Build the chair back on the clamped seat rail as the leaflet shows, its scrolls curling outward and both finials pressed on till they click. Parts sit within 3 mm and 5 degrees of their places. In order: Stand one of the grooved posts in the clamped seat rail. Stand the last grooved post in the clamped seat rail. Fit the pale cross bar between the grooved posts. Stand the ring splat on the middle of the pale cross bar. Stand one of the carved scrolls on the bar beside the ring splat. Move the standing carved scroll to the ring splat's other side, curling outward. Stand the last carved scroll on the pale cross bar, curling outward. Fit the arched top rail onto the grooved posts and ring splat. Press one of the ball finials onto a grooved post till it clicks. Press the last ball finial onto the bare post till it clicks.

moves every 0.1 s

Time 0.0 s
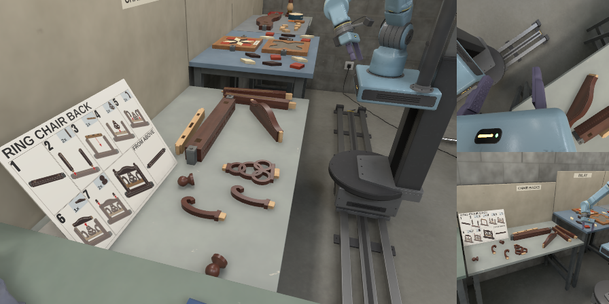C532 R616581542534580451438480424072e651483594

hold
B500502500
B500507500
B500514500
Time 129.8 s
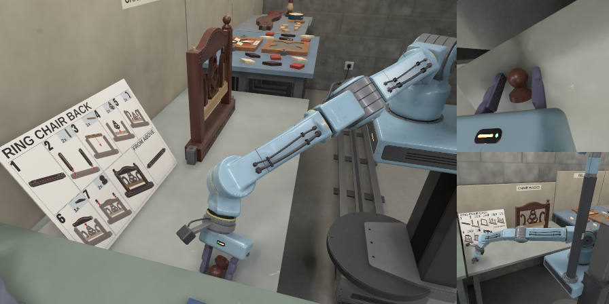C532 R490643361476587457413500550041e571569417

R500500500500500500460
hold
hold
R500499500
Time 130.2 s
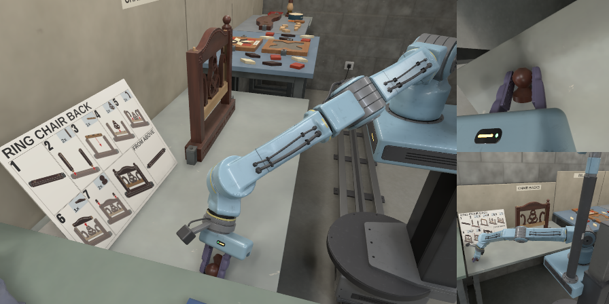C532 R490643361476587457413500550029e571569417

R500493502
R499484505499500501500
R496473511496500503500
R495469519494501505500
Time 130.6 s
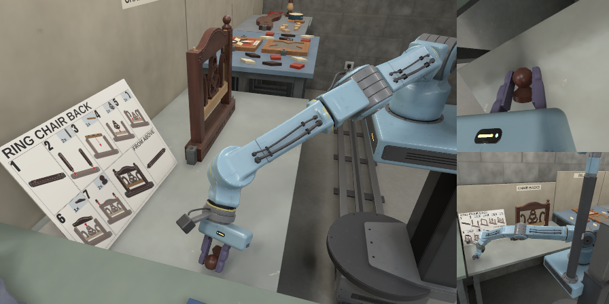C532 R490636363474585455413500550029e572560415

R494466526493502507500
R494466530492503509500
R493467533492503510500e501454511
R493469535491503511500e500460514
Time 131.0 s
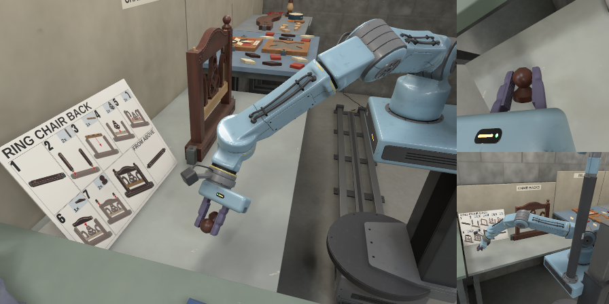C532 R487622375462575446416495554029e573539417

R492469537491503512500e499465516
R492470537491503512500e499470516
R492469537490504513500e500474515
R492468540490506515500
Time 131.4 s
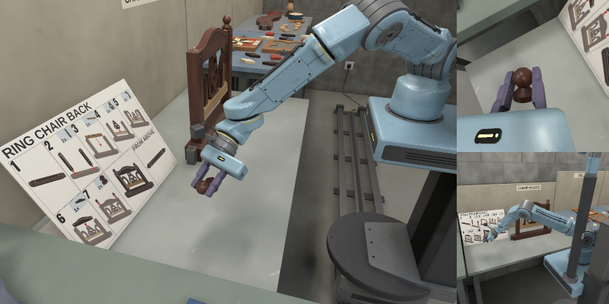C532 R483608391447559439420489559029e573525424

R493467542490507516500
R493466543490508517500
R493466544490510518500
R494466543490511518500
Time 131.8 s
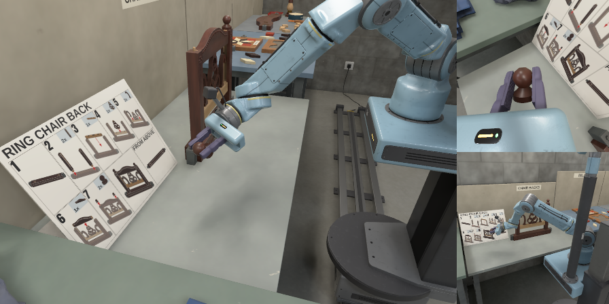C532 R480593410427534440432480571029e573517431

R495467542491512518500
R496466544491514518500
R497466543491515518500
R498466542491516518500
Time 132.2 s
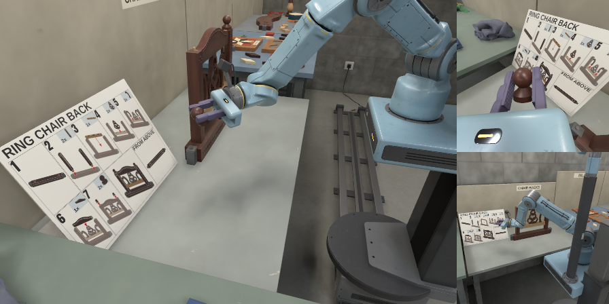C532 R479579428412505454454475585029e572512437

R499466543491517519500
R500465542491517519500
R500464542491517518500
R500463543491518518500
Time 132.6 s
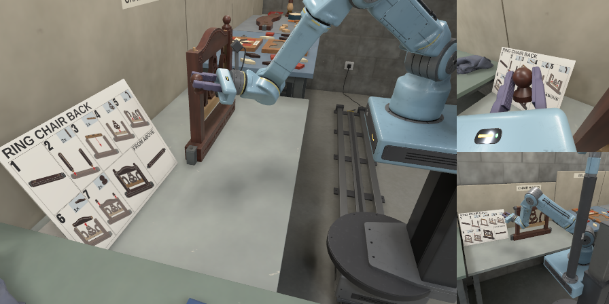C532 R478563447405475479484479596029e571509442

R501463542491518517500
R502462542491518517500
R503467538492516516500
R503473534493515514500
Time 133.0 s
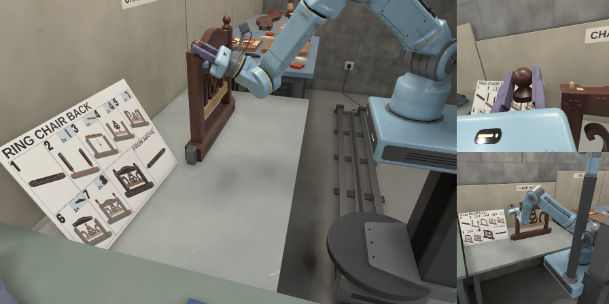C532 R479548465413452507513491599029e570507446

R502483525494511510500
R502492517496508507500
R500500509498504504500
R500503503
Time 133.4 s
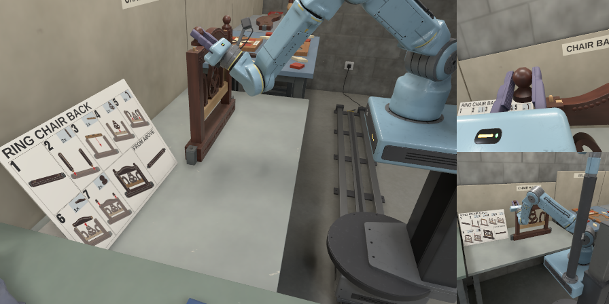C532 R479543473420443521526499597029e568508447

R500503501
R500502500
hold
hold
hold
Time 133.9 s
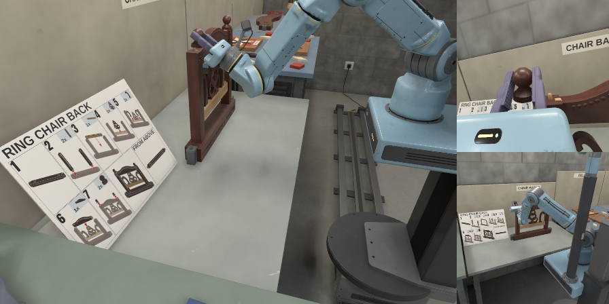C532 R479544473420443521526499597029e568509447

R497500506502500499500
R495501514504500499500
R492502520506500498500
R492502521506500497500
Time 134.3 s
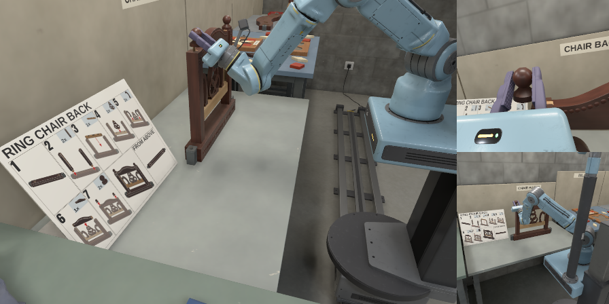C532 R478545477420443519526495596029e566510450

R494503516505500497500e494502512
R496503511
R498502505
R500501501501500500500
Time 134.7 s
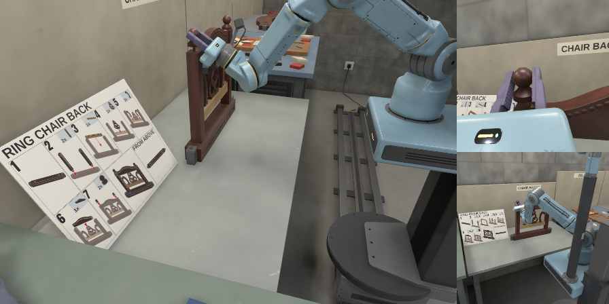C532 R475546483418445515526489596029e564511453

hold
hold
hold
R500500501
R500501502
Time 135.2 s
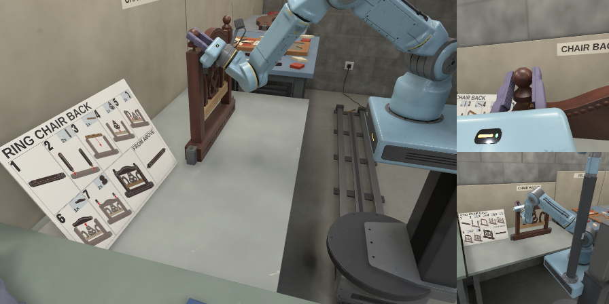C532 R475546484418445515526488596029e564511453

R500503501
R500504500
R499505500
R500505500
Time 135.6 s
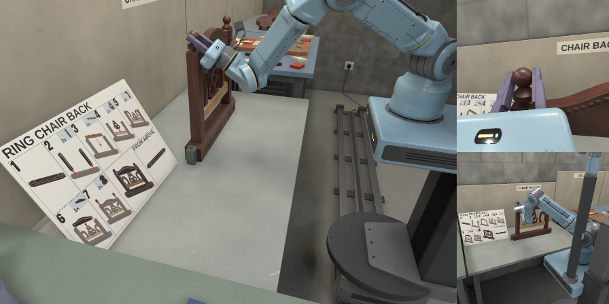C532 R475548484418445515526488596029e563512453

R500505500
R500504500
R500505500
R500504500
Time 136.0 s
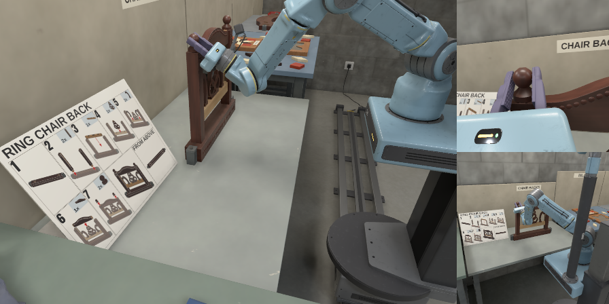C532 R475549484418444515526488596029e563514453

R500503500501500499500
R500503501
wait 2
R500501500
R500499500
hold
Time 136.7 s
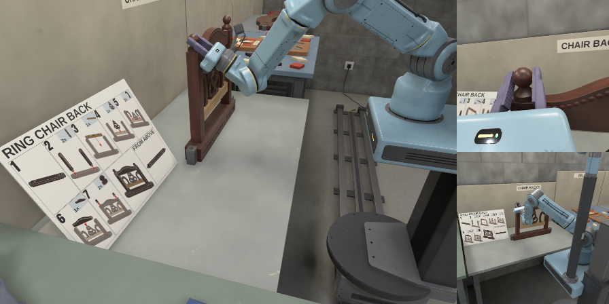C532 R475549484418445515526487596029e563514453

R500499501
hold
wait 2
R500499500500501500521
hold
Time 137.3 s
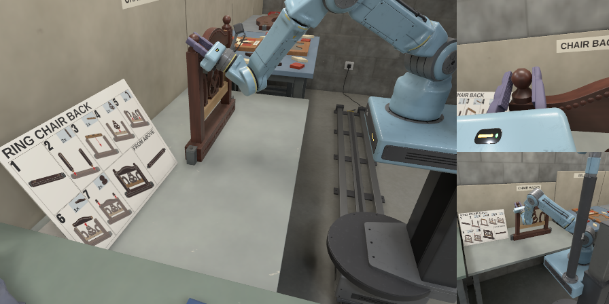C532 R475549484418445516527488596038e563513453

hold
R500500500
hold
hold
R500500501
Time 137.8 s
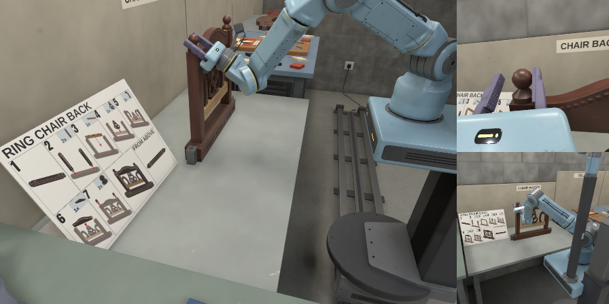C532 R475549484418445516526487596050e563513453

R501500502
R505503501
R512508498
R522511492500499498500
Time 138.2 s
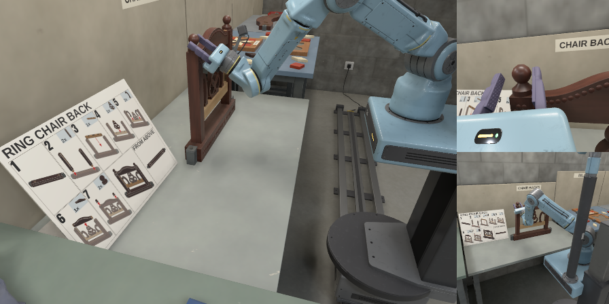C532 R479551484418445515526487596050e563513453

R531511487500499495500
R535503481499498490500e522472491
R533491476498498484500
R531481484497498480500
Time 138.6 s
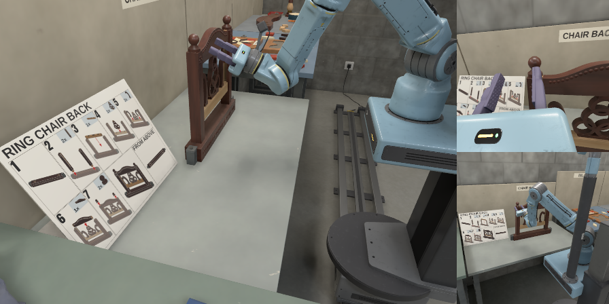C532 R493550475409462513521485597050e573502449

R527477500497499479500
R523480509497499479500
R522487503498498480500
R521493496499498485500
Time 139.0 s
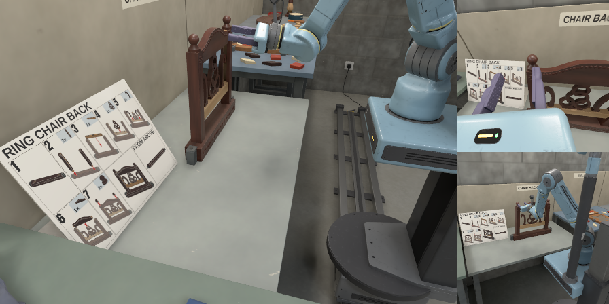C532 R504543477401490512514482597050e593480456

R518495494499498491500
R513496495
hold
hold
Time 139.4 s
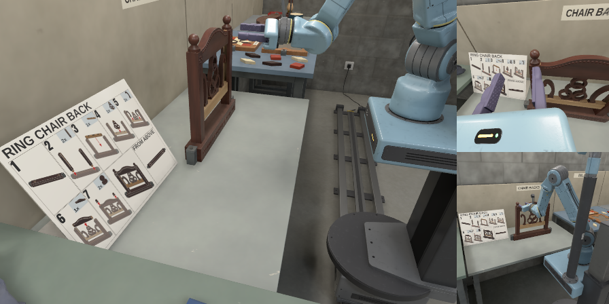C532 R508542475401496511511482598050e601474458

hold
R500500500
hold
hold
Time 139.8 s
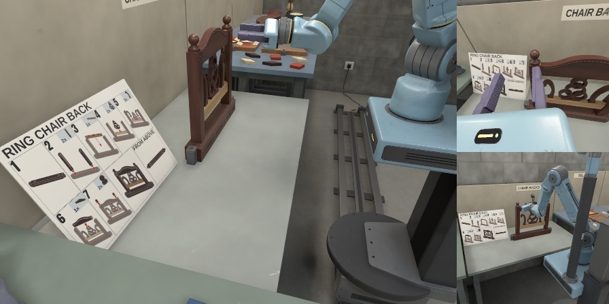C532 R508542475401495511512482598050e600475458

hold
hold
hold
hold
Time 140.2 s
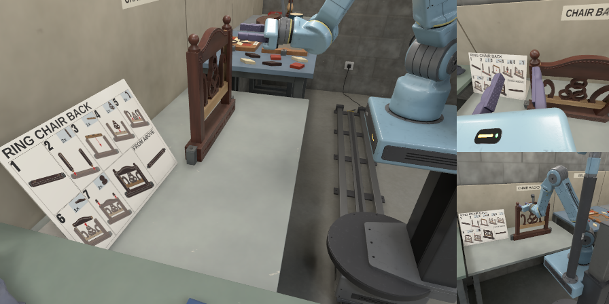C532 R508542475401495511512482598050e600475458

done
